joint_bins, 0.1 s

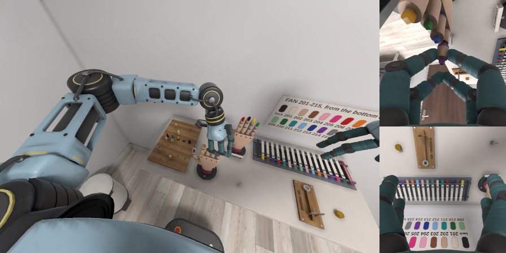R joints 113 72 -93 109 103 -106 -51, 419 -329 316, 0 0 -100, 0 100 0, 112, tips 19 -66 131, 19 66 131, -19 66 131, -19 -66 131. L joints 95 31 -96 104 -67 67 49, 394 -15 204, -20 -39 -90, 94 -33 -7, 7, tips 18 11 129, 19 -12 131, -19 -4 130, -19 5 130. Torso joints 719. Base. Camera 127 25 617, 63 22 -75, 33 -94 0

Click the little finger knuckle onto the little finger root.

128 128 128 127 128 128 128 255 128 128 128 128 128 128 128 128 128 128 128 128 127 128 127 127 127 127 127 0 128 128 128 128 128 128 128 128 128 128 128 128 128 128 128 128
